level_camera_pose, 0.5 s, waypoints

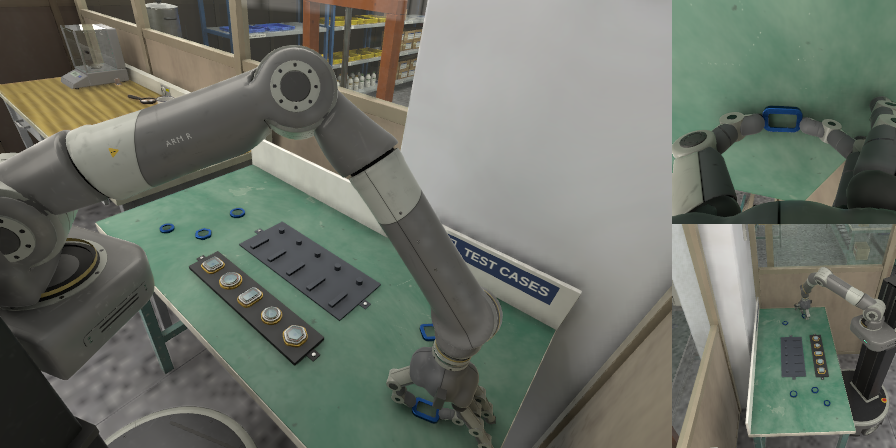R 221 683 351, 0 100 0, 93 0 -37, 44, tips 0 -37 159, 30 114 165, 0 30 160, -30 114 166. Base. Camera 685, 4 58 81, 100 -6 0
R555671338500600500593500463044t500500500i500500500m500500500r500500500 B500500500

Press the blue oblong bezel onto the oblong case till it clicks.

R552663339500600500594500466039t500502500i500497503m500497499r500497501
